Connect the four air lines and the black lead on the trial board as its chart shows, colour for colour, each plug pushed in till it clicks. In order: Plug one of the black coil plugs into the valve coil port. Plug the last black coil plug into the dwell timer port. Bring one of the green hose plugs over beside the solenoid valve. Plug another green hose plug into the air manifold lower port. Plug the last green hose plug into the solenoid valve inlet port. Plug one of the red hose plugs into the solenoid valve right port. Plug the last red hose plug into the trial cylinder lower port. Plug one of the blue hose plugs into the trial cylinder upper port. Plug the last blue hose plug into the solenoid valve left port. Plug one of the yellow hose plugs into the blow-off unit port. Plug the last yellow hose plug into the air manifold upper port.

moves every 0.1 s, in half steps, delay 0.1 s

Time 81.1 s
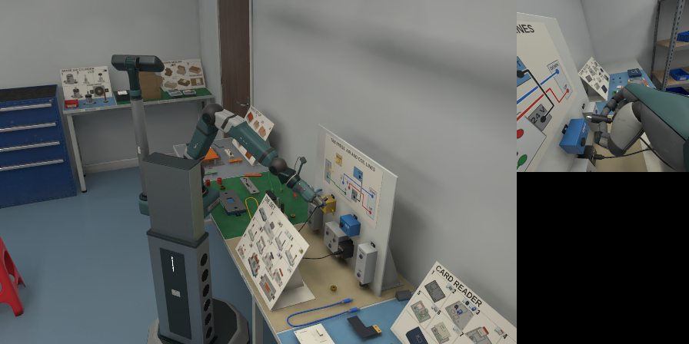C526 R570725627576563517513510401002t513534606i519557607m506546563e459653691

R531584458513500527500t503516491i504482488
R521588468514496535500t503518490i504480486
R513582479514492535500t504520488i504479484
R508572489510492530500t505521487
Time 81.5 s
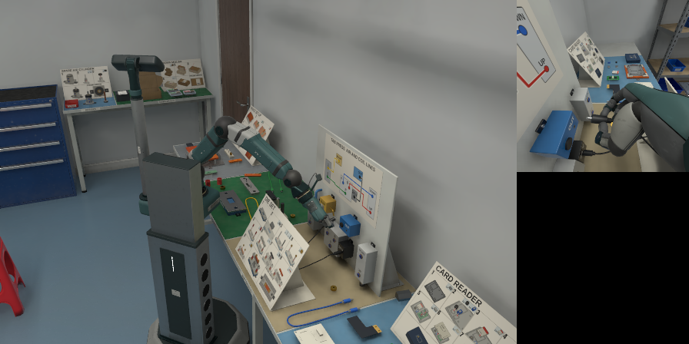C526 R575744621559577526512523403001t511535606i519556607m506545563e471664682

R505556496506494519500t506520488
R507542500503496510500t505516492i503483488m500501499
R506524502t505511495i503486491m500501498
R502508501t505508496i502489493m500501499
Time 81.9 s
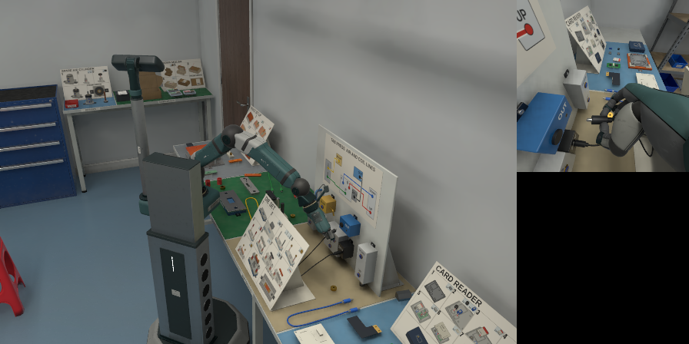C526 R577754621550581530513528405001t510535606i519556607m506546562e476670678

hold
Rm500499501
hold
hold
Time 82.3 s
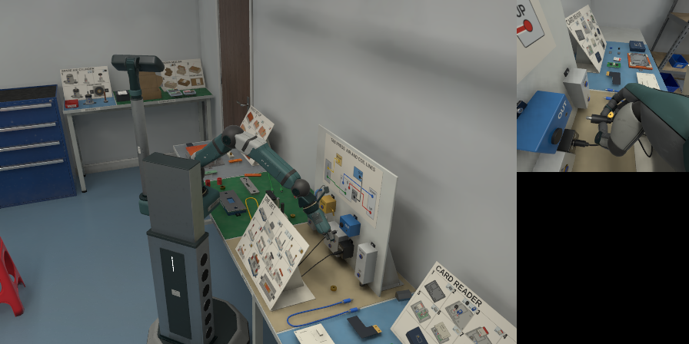C526 R576754621551581530513528405002t512534607i519557608m506545562e476670678

R502500501496498495500
R502498501491498489500
R503498502486496482500
R503498502481496479500
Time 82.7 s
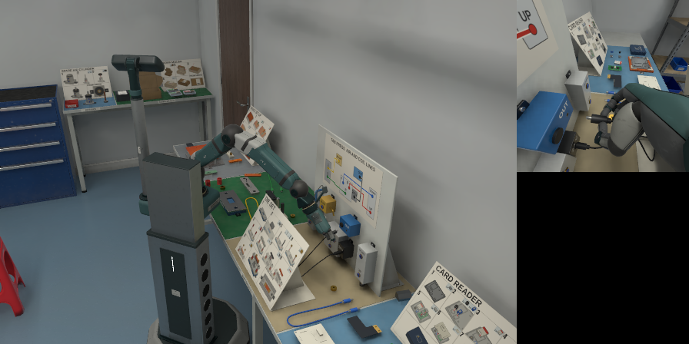C526 R577754621556579526516520403002t513534606i519557608m506545562e475668679

R506498502479496477500
R508500503478496476500
R509500504479496475500
R512500507479496475500t503510495i503488492
